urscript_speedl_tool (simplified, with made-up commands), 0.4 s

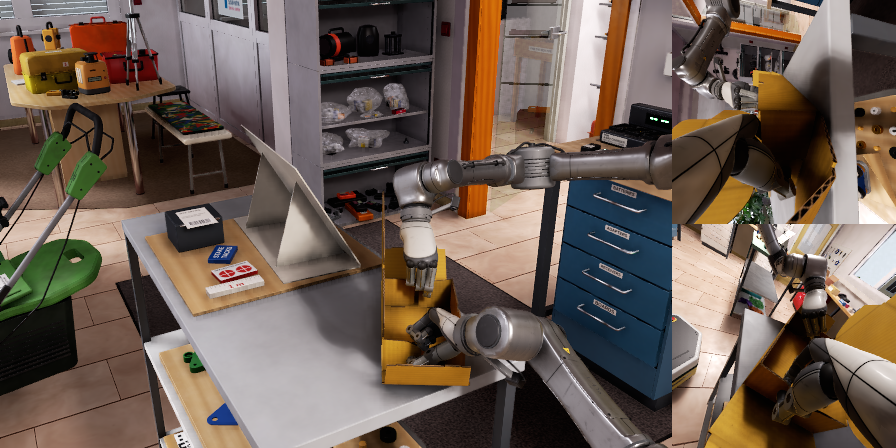R 170 656 1165, 0 100 0, -4 0 -100, 0, tips 19 44 121, 20 57 122, 7 49 68, -11 46 60. L 113 664 947, -73 67 14, -10 10 -99, 0, tips 19 -44 122, 20 -58 122, 7 -49 68, -11 -47 60. Base. Camera 692, -1 39 92, 100 2 0

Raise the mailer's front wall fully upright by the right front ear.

right: speedl(in_tool([0.001, 0.002, -0.002, 0.00, 0.00, 0.00]), a=5)
right: rq_move(255)
right: set_thumb([-0.005, -0.048, 0.030])
right: set_index([-0.010, 0.039, 0.032])
right: set_middle([0.000, 0.000, 0.000])
right: set_ring([0.000, 0.000, 0.000])
left: speedl(in_tool([0.000, -0.001, 0.001, 0.04, -0.32, 0.03]), a=5)
left: rq_move(255)
left: set_thumb([0.000, 0.000, 0.000])
left: set_index([0.000, 0.000, 0.000])
left: set_middle([0.000, 0.000, 0.000])
left: set_ring([0.000, 0.000, 0.000])
set_base([0.000, 0.000, 0.000])
